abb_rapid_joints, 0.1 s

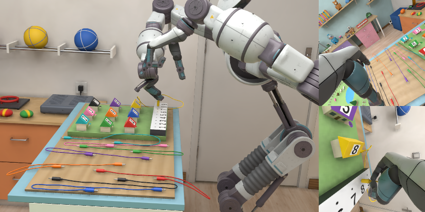R joints 139 24 -130 122 99 -106 135, 487 -184 104, -56 -33 -76, 51 -86 0, 0, tips 23 48 133, 27 68 136, 8 54 93. L joints -55 69 117 133 95 -79 25, 428 499 387, 0 0 -100, -100 0 0, 83, tips 21 14 152, 22 -125 154, 8 -55 93. Torso joints 397. Base. Camera 307 1909 688, 8 -96 -28, -99 -10 5
T_ROB_R: MoveAbsJ [139.5,23.9,-129.5,121.5,99.4,-106.0,135.2], vmax, fine, tool0;
T_ROB_R: g_MoveTo 0.0;
T_ROB_R: Set_thumb [23.0,47.9,133.2];
T_ROB_R: Set_index [27.4,67.8,135.9];
T_ROB_R: Set_middle [8.2,54.4,93.3];
T_ROB_L: MoveAbsJ [-55.5,69.1,116.8,133.5,95.3,-79.3,24.7], vmax, fine, tool0;
T_ROB_L: g_MoveTo 83.4;
T_ROB_L: Set_thumb [21.4,13.8,151.9];
T_ROB_L: Set_index [22.0,-125.5,154.1];
T_ROB_L: Set_middle [8.1,-54.7,92.8];
Set_torso [397.3];
Set_base [0.0,0.0,0.0];

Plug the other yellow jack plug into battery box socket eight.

T_ROB_R: MoveAbsJ [138.7,23.6,-129.8,121.0,98.9,-105.6,135.4], vmax, fine, tool0;
T_ROB_R: Set_thumb [24.6,52.5,130.8];
T_ROB_R: Set_index [28.9,60.8,132.4];
T_ROB_R: Set_middle [8.2,54.4,90.8];
T_ROB_L: MoveAbsJ [-55.5,69.2,116.9,133.4,95.3,-79.3,24.8], vmax, fine, tool0;
T_ROB_L: g_MoveTo 83.3;
T_ROB_L: Set_thumb [21.4,13.5,151.9];
T_ROB_L: Set_index [21.8,-129.6,152.5];
T_ROB_L: Set_middle [8.1,-54.7,92.7];
